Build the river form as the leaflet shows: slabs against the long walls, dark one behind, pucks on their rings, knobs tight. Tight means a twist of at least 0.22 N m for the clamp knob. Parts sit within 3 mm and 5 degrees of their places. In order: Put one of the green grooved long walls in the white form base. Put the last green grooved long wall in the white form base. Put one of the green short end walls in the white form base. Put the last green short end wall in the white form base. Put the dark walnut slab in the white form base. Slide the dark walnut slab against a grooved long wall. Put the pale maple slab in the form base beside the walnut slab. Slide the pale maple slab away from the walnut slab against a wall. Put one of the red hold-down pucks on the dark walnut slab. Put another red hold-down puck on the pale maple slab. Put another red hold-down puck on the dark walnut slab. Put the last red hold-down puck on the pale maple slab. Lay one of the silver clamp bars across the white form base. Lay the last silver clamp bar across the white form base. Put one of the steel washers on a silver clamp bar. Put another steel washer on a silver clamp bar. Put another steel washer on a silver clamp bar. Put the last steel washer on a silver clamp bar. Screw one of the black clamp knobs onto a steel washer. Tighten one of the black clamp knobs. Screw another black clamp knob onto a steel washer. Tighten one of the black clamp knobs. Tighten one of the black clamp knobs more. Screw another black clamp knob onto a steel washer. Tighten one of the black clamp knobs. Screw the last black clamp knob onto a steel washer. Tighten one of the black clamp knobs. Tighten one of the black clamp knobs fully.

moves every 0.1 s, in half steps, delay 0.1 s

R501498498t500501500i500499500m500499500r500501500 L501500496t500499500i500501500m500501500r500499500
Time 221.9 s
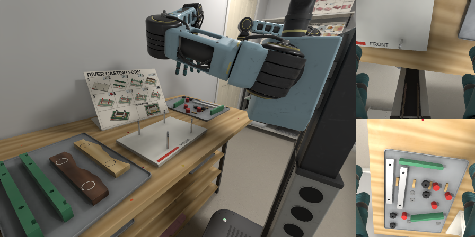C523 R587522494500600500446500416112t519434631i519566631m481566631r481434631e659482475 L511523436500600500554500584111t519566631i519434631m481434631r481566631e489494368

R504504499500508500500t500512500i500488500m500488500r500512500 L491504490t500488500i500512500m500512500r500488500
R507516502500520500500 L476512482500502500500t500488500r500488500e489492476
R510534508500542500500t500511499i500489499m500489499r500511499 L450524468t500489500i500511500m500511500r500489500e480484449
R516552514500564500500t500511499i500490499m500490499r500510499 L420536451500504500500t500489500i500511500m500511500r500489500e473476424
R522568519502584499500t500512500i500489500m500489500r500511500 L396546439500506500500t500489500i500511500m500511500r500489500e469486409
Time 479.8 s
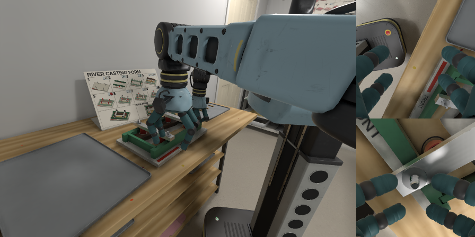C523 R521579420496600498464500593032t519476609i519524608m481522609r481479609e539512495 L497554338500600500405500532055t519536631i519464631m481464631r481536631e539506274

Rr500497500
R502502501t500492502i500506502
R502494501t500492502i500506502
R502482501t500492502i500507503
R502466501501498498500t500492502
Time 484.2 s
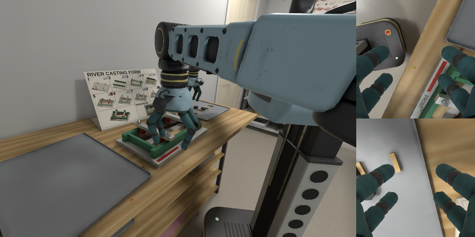C523 R522571491500600499425499433044t519469631i519530631m481530631r481470631e596511516 L497554338500600500405500532055t519536631i519464631m481464631r481536631e539506274

R532542626502398501500e550506493 Le498498501
R529538612502410501500e535508492
R524530589502428501500
R516520560502452501500
R509510533502472499500
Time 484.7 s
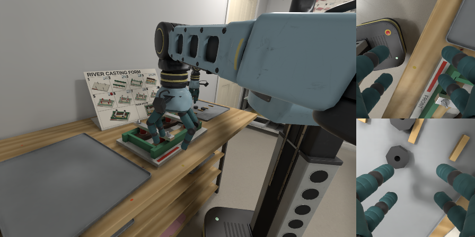C523 R528579514500600499477499403045t519469631i519530631m481530631r481469631e604512515 L497553338500600500405500532055t519536631i519464631m481464631r481536631e539506274

hold
hold
hold
hold
hold
hold
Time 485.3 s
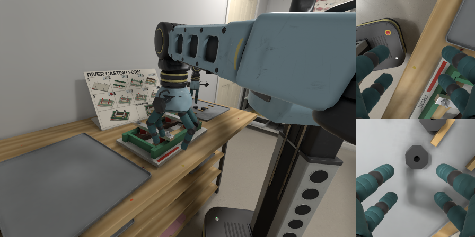C523 R528580517500600500486500401045t519469631i519530631m481530631r481469631e604512515 L497554338500600500405500532055t519536631i519464631m481464631r481536631e539506274

R501498498
R501498496
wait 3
R501512498
R501526498
R501544498
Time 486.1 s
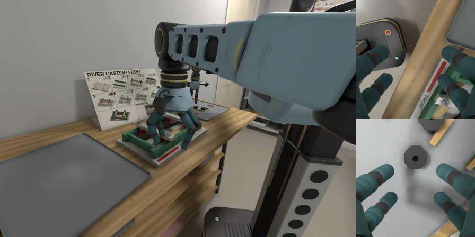C523 R528580516500600500486500401045t519469631i519530631m481530631r481469631e604512515 L497554338500600500405500532055t519536631i519464631m481464631r481536631e539506274

R502552499
R504548499
R504534499501502502500t500506500i500494500m500494500r500506500
R502520499t500504499i500495499m500495499r500505499
Rt500515496i500479494m500479494r500522494
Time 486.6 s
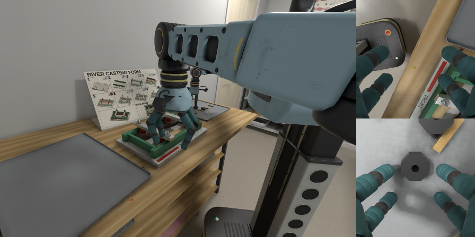C523 R528590516500600500485500401040t519472631i519528631m481528631r481472631e602512516 L497554338500600500405500532055t519536631i519464631m481464631r481536631e539506274

R501504498t500505500i500496500m500496500r500504500
Rt500500501i500502501m500498501r500502501
Rt500507499i500489498m500493499r500507499
Rt500520492i500470487m500473487r500527487
Rt500529485i500458474m500461475r500539475
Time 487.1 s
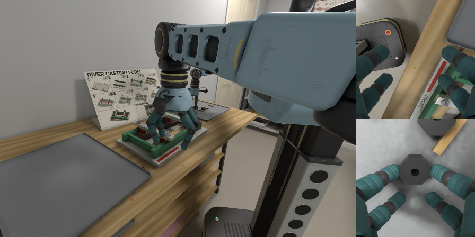C523 R528591516500600500485500401027t519478631i519521630m481515629r481485629e601512516 L497554338500600500405500532055t519536631i519464631m481464631r481536631e539506274

R502496499t500525488i500463479m500475484r500525484
R502490499t500519492i500468484m500486492r500514492
R502480499t500516494i500472487m500489495r500511495
R502464499t500514495i500474489m500492496r500509496
R502448499t500513496i500476490m500493497r500507497
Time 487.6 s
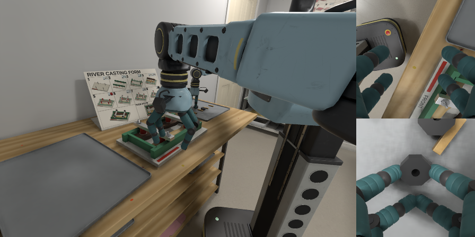C523 R528589516500600500485500401025t519479629i519521630m481506625r481494625e602512516 L497554338500600500405500532055t519536631i519464631m481464631r481536631e539506274

R501442498t500513496i500478491m500494497r500506497
R501446498t500512497i500479492m500495498r500505498
R501462498t500511496i500480492m500496498r500504498
R502478499t500511497i500481493m500497499r500503499
Rt500510497i500482494m500498499r500502499
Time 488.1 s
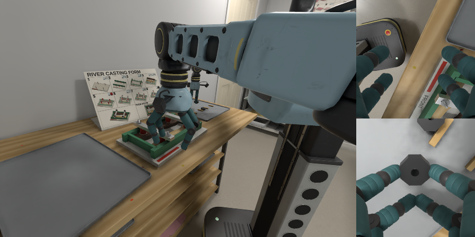C523 R528579516500600500485500401026t519478630i519520630m481506626r481494626e604512515 L497554338500600500405500532055t519536631i519464631m481464631r481536631e539506274

Ri500483494
Rm500498499r500502499
hold
R499496490500494500500t500509497i500484494m500499499r500501499
R495490472500486500500
R487480444500470500500
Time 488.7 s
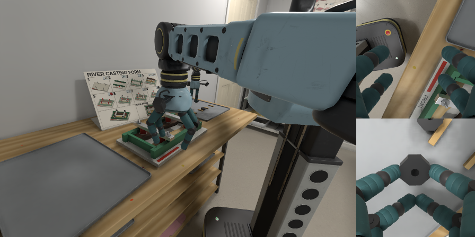C523 R528579515500600500487500401026t519478630i519521630m481507626r481493626e604512515 L497554338500600500405500532055t519536631i519464631m481464631r481536631e539506274

R479470408500452500500t500510497i500482493m500497499r500503499
R474462383500438500500t500511496i500481492m500496498r500504498
R470456367500430500500t500515496i500477491m500492497r500508497
R468454361500426500500i500478492
R467454358500424500500
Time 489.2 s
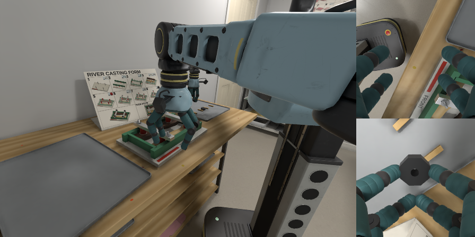C523 R523572494500600501526501403026t519479630i519520630m481506626r481494626e596511517 L497554338500600500405500532055t519536631i519464631m481464631r481536631e539506274

R469456357498424501500t500513496i500479492m500495498r500505498
R469460355498424501500t500511497i500481493m500497499r500503499e390488493 Le501500502
R469468355498424501500t500509498i500483495m500499500r500501500e382482485
R466478354500422500500t500508498i500485495m500501500r500499500
R466488354500422500500t500507498i500487496m500502501r500498501
